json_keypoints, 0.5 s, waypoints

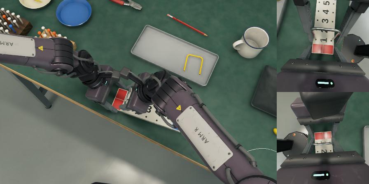R 476 186 898, -15 47 -87, 95 31 0, 59. L 467 217 859, 16 -48 -87, -95 -31 0, 74. Camera 266 -6 1700, 29 20 -94, 61 -80 1
{"right": {"points": [494.5, 128.7, 1001.8, 438.7, 173.6, 897.8, 513.8, 197.7, 897.8]}, "left": {"points": [448.2, 274.6, 962.5, 422.0, 202.9, 858.5, 511.8, 231.9, 858.7]}}

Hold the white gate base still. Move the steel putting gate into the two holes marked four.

{"right": {"points": [517.5, 57.6, 1001.5, 466.0, 104.4, 897.9, 531.5, 125.5, 897.7]}, "left": {"points": [448.2, 274.8, 962.3, 426.7, 204.3, 858.5, 507.1, 230.6, 858.5]}}
